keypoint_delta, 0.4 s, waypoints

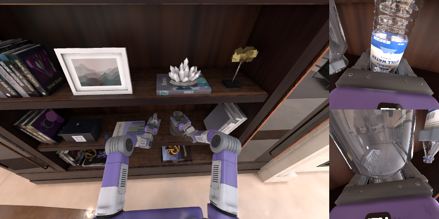R 98 682 665, -51 0 86, -86 0 -51, 85. L -79 722 661, 24 0 97, -96 -14 24, 66. Camera 907, 0 67 74, 100 0 0

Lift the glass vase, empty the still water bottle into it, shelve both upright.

R500529499492500496509500506 L493554487495512498487488507
